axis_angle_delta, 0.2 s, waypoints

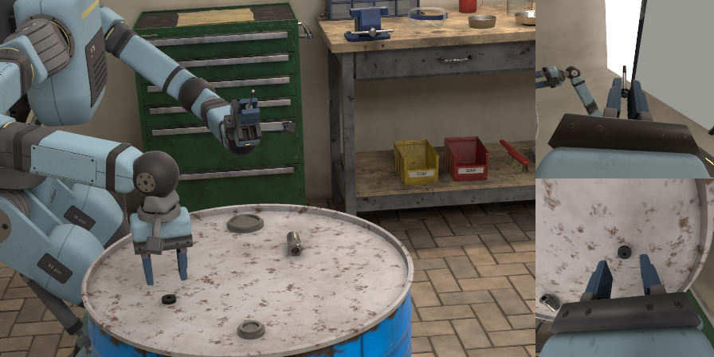R 344 -851 932, 0 0 -100, -99 -17 0, 45. L 505 -375 1073, 13 -76 64, -11 63 77, 14. Camera 490 -2130 1559, 2 94 -35, 100 -5 -6

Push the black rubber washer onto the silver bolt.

right position: 0.1 -0.1 -1.5; gripper: 4.0
left position: 0.0 0.0 0.0; rotation: 0.84 0.15 -0.52 0.5; gripper: 0.0
